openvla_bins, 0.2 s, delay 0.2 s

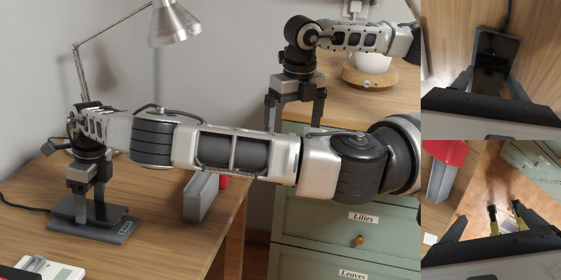R 176 -26 1293, -4 90 44, 88 -18 44, 110. L -253 142 1275, -7 89 44, 29 -41 87, 73. Camera 739, 4 -90 -44

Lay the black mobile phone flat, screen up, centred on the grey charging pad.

128 128 128 128 128 128 255 128 132 130 128 128 128 150
